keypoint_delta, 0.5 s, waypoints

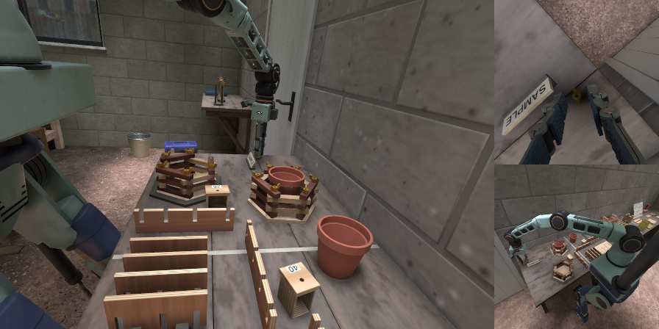R 71 302 874, 0 100 0, 33 0 94, 30. Base. Camera 334, 3 38 92, 100 -8 0

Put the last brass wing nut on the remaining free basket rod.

R500509500500500500500500500 B500500500
